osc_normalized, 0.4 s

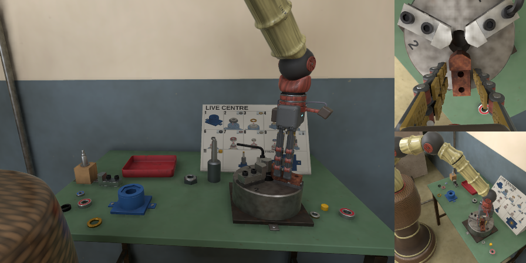R 563 -473 887, 0 0 -100, 93 -37 0, 43. Base. Camera -81 -373 1168, 93 22 -28, 23 -97 -1

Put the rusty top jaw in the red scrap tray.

[0.002, -0.001, -0.065, 0.000, 0.000, 0.000, 0.35, 0.000, 0.000, 0.000]
